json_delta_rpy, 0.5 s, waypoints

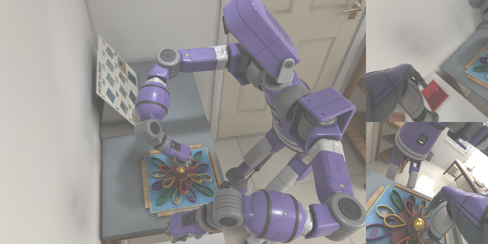R 449 -17 102, 0 0 -100, -85 52 0, 24, tips 15 20 125, 15 74 126, 6 43 74, -10 40 66. L 578 283 221, 0 1 -100, -87 50 0, 41, tips 15 -8 124, 15 -85 125, 6 -43 74, -10 -41 66. Base. Camera 742 635 1106, -29 -61 -74, -90 43 -1

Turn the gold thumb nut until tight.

{"right": {"position": {"x": -0.6, "y": -0.8, "z": -34.1}, "rotation": {"roll": 0.1, "pitch": -0.1, "yaw": -0.2}, "thumb": {"thumb_x": -0.1, "thumb_y": -0.1, "thumb_z": -0.2}, "index": {"index_x": 0.5, "index_y": -0.1, "index_z": 0.0}, "middle": {"middle_x": 0.0, "middle_y": 0.5, "middle_z": -0.6}, "ring": {"ring_x": 0.0, "ring_y": -0.1, "ring_z": 0.0}}, "left": {"position": {"x": -0.2, "y": 0.2, "z": -0.1}, "thumb": {"thumb_x": 0.0, "thumb_y": -0.1, "thumb_z": 0.0}, "index": {"index_x": 0.0, "index_y": 0.2, "index_z": 0.0}, "middle": {"middle_x": 0.0, "middle_y": 0.0, "middle_z": 0.1}, "ring": {"ring_x": 0.1, "ring_y": 0.1, "ring_z": -0.1}}}
